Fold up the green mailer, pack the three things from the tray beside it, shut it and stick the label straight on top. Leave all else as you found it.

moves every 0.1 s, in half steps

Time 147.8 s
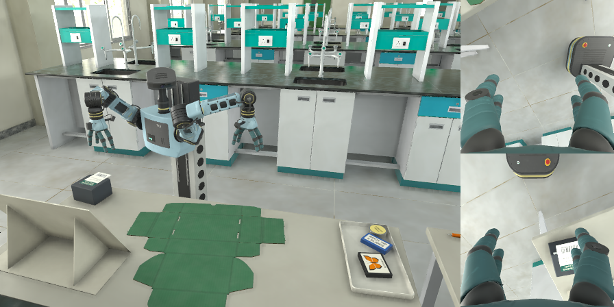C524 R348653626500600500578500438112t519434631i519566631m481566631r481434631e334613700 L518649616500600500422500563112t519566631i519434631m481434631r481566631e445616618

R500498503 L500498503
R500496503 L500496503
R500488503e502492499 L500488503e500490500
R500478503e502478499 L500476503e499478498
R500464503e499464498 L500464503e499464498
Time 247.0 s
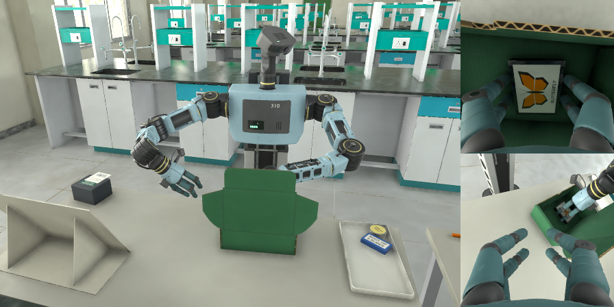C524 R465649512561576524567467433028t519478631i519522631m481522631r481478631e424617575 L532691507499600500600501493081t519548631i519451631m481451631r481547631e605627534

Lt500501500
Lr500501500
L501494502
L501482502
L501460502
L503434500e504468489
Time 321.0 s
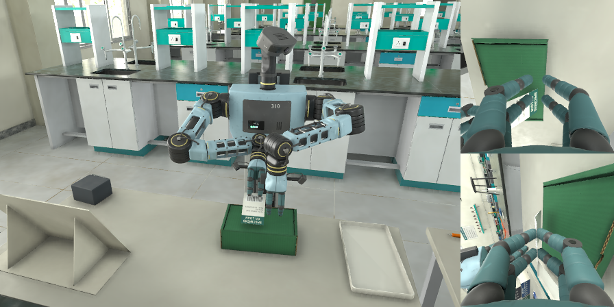C524 R519655514487550414507587549000t518494630i519505630m481505631r481494631e451628557 L534655489500600500485500401014t518515631i519486631m481485631r481515631e599592529

R505530509 L482508507
R504534510 L451528516
R502536511503500500500 L423546527
R501538513507500499500 L411554538
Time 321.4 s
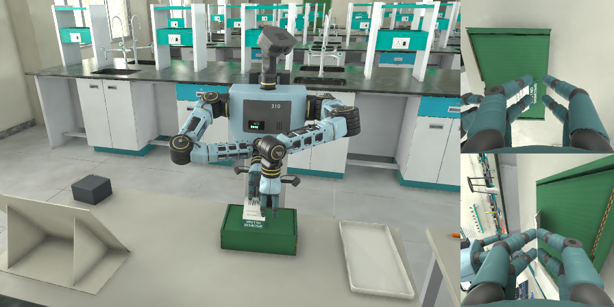C524 R520661515487550414507587549000t518494630i519505630m481505631r481494631e451630557 L528659491500600501485501401014t518515631i519486631m481485631r481515631e594595529

R502538517510500499500 L424558540e436526503
R503536519511500498500 L451560535
R503530516510500499500 L477558525
L492552515
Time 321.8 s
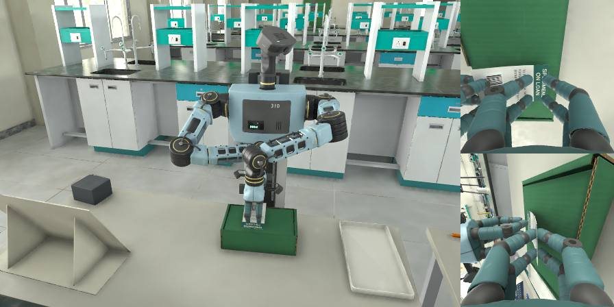C524 R520667518487555417508584554000t518494630i519505630m481505631r481494631e452633559 L517669497500600500485500401014t518515631i519486631m481485631r481515631e585599529

L501540507
hold
Lr500501501
hold
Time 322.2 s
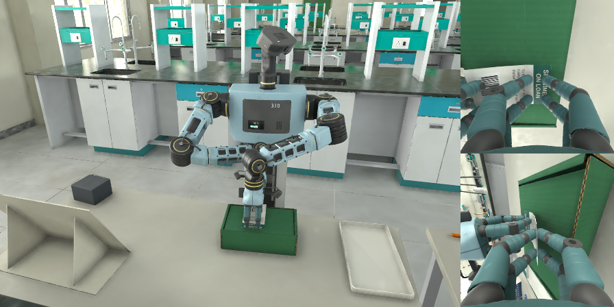C524 R520668518487556418508583555000t518494630i519505630m481505631r481494631e452633559 L517672498500600499485499401013t518515631i519485631m481485631r481514630e585601529

hold
Rt500508496i500486492m500484491r500517490
Rt500503499i500495498m500494497r500506497
Rt500499500i500501500m500501500r500499500 Lr500502502
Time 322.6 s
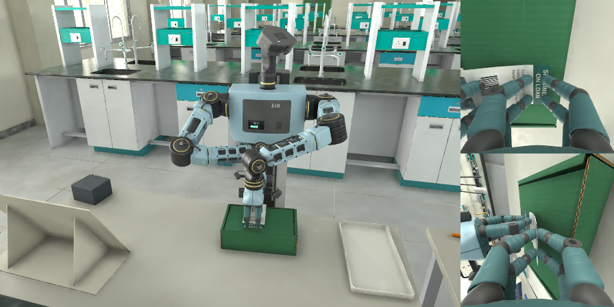C524 R520668518487556418508583555000t518493630i519505630m481505631r481494631e452633559 L517672498500600499485499401013t518514630i519485631m481485631r481514630e585601529

Rt500497500i500503500m500503500r500497500
Rt500495500i500505500m500505500r500495500 Lt500502502m500500501r500503502
Rt500490500i500512500m500511500r500490500
Rt500493501i500513500 Li500499501
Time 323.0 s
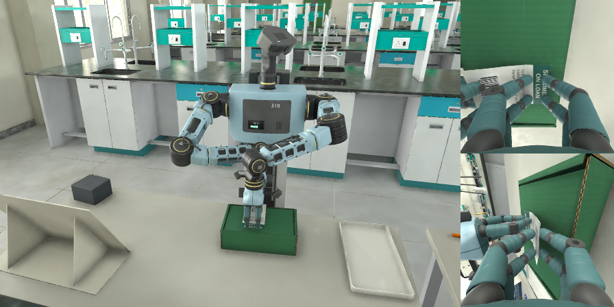C524 R521668518487556418508583555006t518488630i519510631m481510631r481489631e452633559 L517672498500600499485499401013t518514631i519485631m481485631r481514631e585601529

Rt500495501i500512500m500507500r500494500 Li500499500
Lt501503501r500504502
Ri500504499
hold
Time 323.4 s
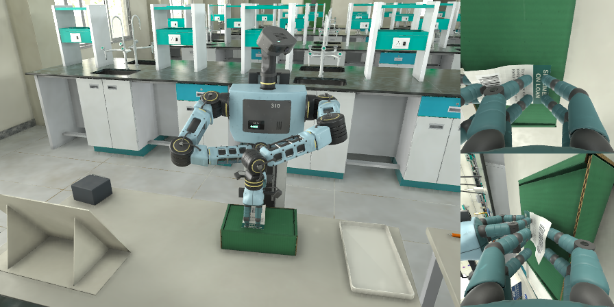C524 R521668518487556418508583555022t518483631i519521631m481517631r481483631e452633559 L517672498500600499485499401014t519514631i519485631m481485631r481514631e585601529

Ri500501500 Lr500505502
R500498503i500499500 Lt500504502
R500496503
Ri500498500 Lr500505502
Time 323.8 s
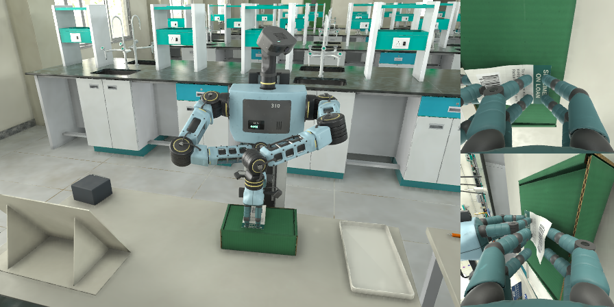C524 R521668518487556418508583555022t518483631i519521631m481517631r481483631e452633559 L517672498500600499485499401014t519515631i519484631m481485631r481514631e585601529

R498496501i500497500 Lm500499500
Ri500497500
R501498507i500497500 Lr500506502
R502498514
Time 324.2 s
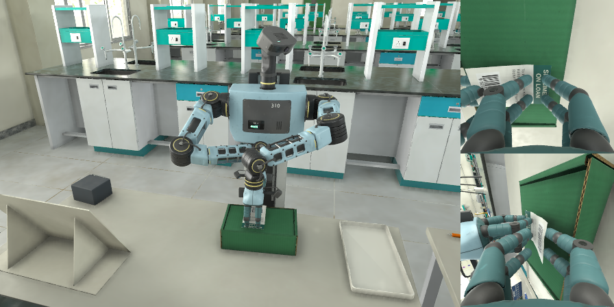C524 R520667519487556418508583555019t518483631i519518631m481517631r481483631e452633559 L517672498500600499485499401014t519515631i519484631m481485631r481514631e585601529

R504498526i500498500
R505496536502500499500
R507490547511500498500i500498499 L503516503t500505502r500507502
R506486550521502497500 Lt500507502m500502499
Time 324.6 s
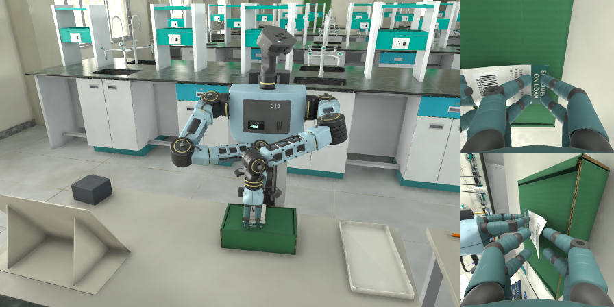C524 R521667523488557419508582556017t518483631i519516632m481517631r481483631e452634559 L517672498500600499485499401012t519513631i519484631m481484631r481513631e585601529

R506488534520502499500i500500499 Lt500507502r500508502
Ri500501500 Lt500507502
R503498503504500499500
Lt500508503r500508503
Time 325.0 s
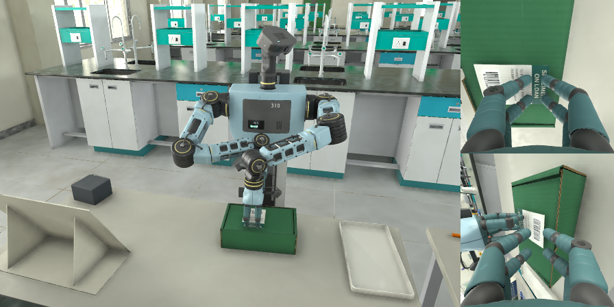C524 R522666528488564424510577563017t518483631i519516631m481517631r481483631e453635559 L517672498500600499485499401013t519513630i519484631m481485631r481514630e585601529

Li500501500
hold
Lt500509502r500508503
R499502498 Lr500508503
R499504496 Lt500509502
Lt500509503m500500501r500509503
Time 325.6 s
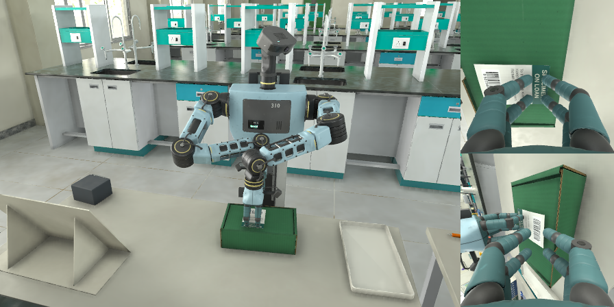C524 R522666528488564424510577563017t518483631i519516631m481517631r481483631e453635559 L517672498500600499485499401014t519515631i519485631m481485631r481514631e585601529

hold
hold
R479498503514500498500 L503500497
R457494506529500496500 L504488499r500509503
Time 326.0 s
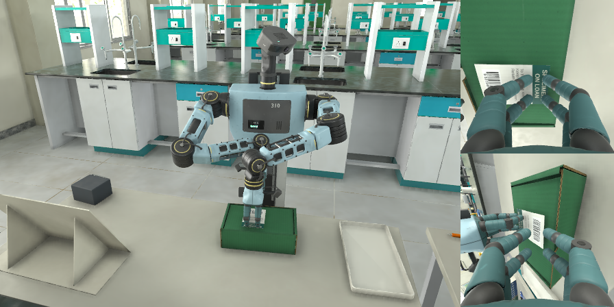C524 R521666528488565425510576565017t518483631i519516631m481517631r481483631e452635560 L517672498500600499485499401014t519516631i519485631m481485631r481515631e585601529

R440492507540500494500 L504482505
R437490510543500494500 L503482516t500502501r500502501
R438488514540500494500 L504490526t500495499r500495499
R438488514540500494500 L505502527t500493498r500493498
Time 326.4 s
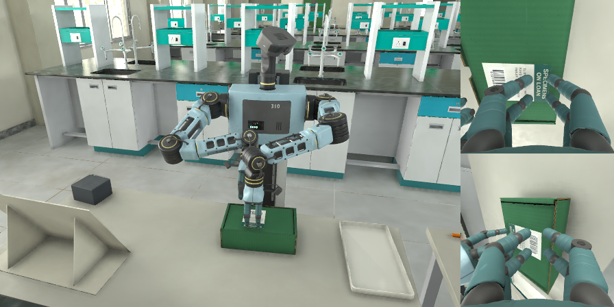C524 R511665529491582443512558581017t518483631i519517631m481517631r481483631e441632565 L517670500500600500485500401020t519522633i519485631m481485631r481521633e587599529

R437490513541502496500 L504518517t500494498
R437492510543502494500 L502528509r500496498
R436492508543500494500 L501524504t500498499
R441492509540500494500 L501512504
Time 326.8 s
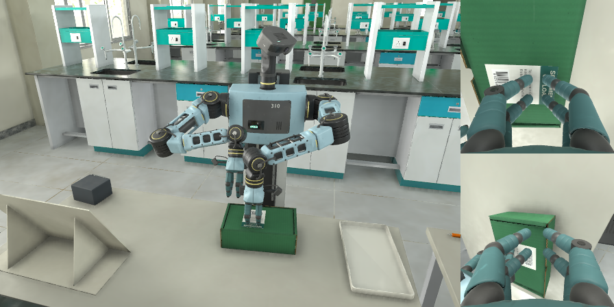C524 R500664532494593464514536592017t518483631i519517631m481517631r481483631e431627571 L518672501500600500485500401013t519515631i519485631m481485631r481515631e588600529

R458494507529500496500 L501500504
L502488506e497488500
L504482520
R500498503 L507480539
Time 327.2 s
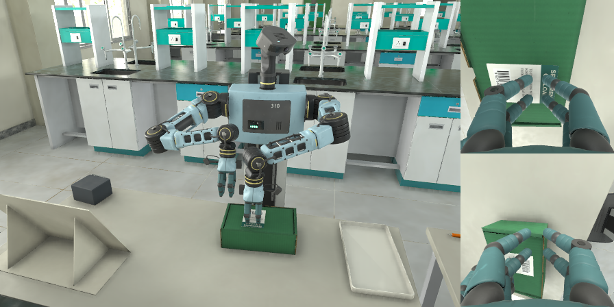C524 R495663532496597476515524596017t518483631i519517631m481517631r481483631e428625574 L518671502500600500485500401013t519515631i519485631m481485631r481515631e588599529

L510492555
L510506557
L507520539
L504528520
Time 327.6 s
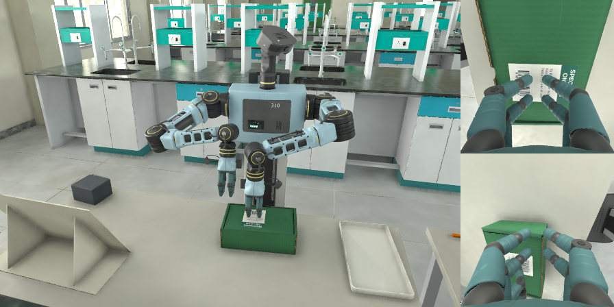C524 R495663533496597476515524596017t518483631i519517631m481517631r481483631e428625574 L519671511500600500485500401013t519515631i519485631m481485631r481515631e591598529

L502524506
L503512503
L503500503
L501488504m500499500r500500501
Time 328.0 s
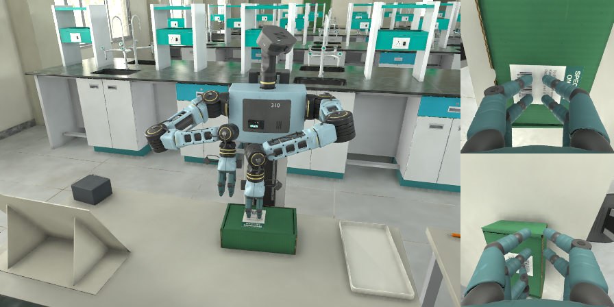C524 R495663533496597476515524596017t518483631i519517631m481517631r481483631e428625574 L519672511500600500485499401014t519515631i519485631m481486631r481515631e592599529

L504482510t500500501
L504480517
R503498503 L505490524
L505504524
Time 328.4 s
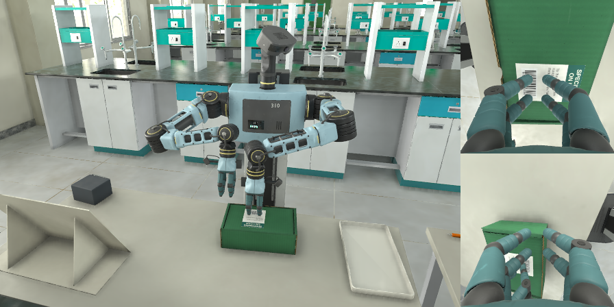C524 R495663533496597476515524596017t518483631i519517631m481517631r481483631e428625574 L520670513500600500485500401014t519515632i519485631m481485631r481515631e593597529

L503520516e497504500
L502528509e494510500
L501522504e494508500
Le494506500
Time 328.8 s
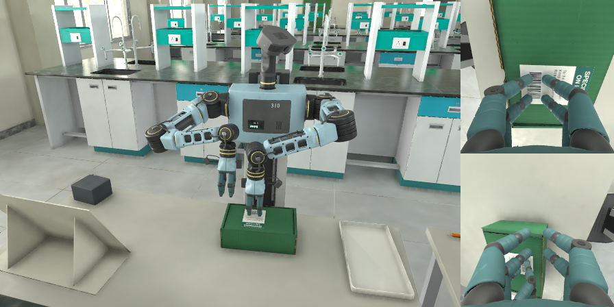C524 R495663533496597476515524596017t518483631i519517631m481517631r481483631e428625574 L520672515500600500485500401013t519515631i519485631m481484631r481514631e593598529

L503514503t500501500r500501500
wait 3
Lm500501500
Lr500501501
R501498502
hold
Lr500502501
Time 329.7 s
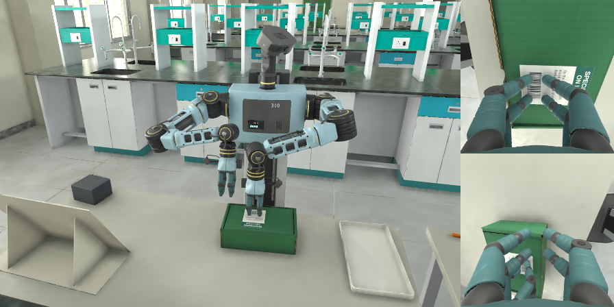C524 R495663533496597476515524596017t518483631i519517631m481517631r481483631e428625574 L520672515500600499485499401013t519515630i519485631m481485631r481515631e593597529

R501498502 Lt500501501
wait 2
R493490498t500489500i500512500m500511500r500489500 L503494503t500516501i500487500m500487500r500516501
R483480496 L504472502t500519501m500484499r500519501
R476472494i500510500 L517440498t500520500i500488500m500486499r500521500
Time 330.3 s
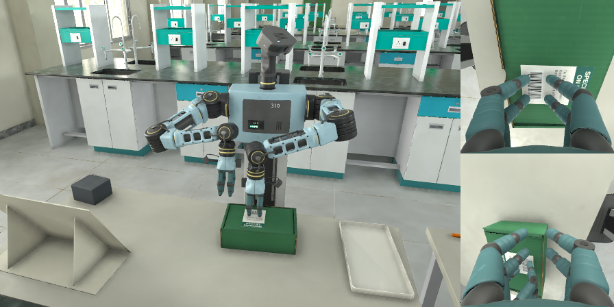C524 R494662533496597476515524596031t518476631i519523631m481523631r481477631e427624575 L520671515500600500485500401031t519525632i519478631m481477631r481524631e593597529

R475470495 L536416495t500506500m500494500r500507500
R473470497 L563414490t500498499m500499500r500499499
R475470495 L586426483t500495500r500495500e580462513
R475470495 L602438477t500496500m500501500e590468517
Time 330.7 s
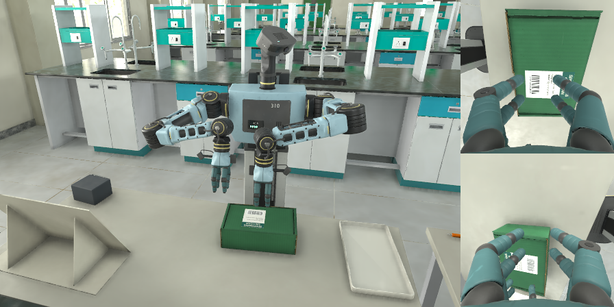C524 R489657532496597476515524596039t518472631i519528631m481528631r481472631e424621577 L528658513500600500485500401042t519530631i519472631m481471631r481530631e603591530

R476472494 L601446476e588474522
R483480496 L573462484
L540480494
hold
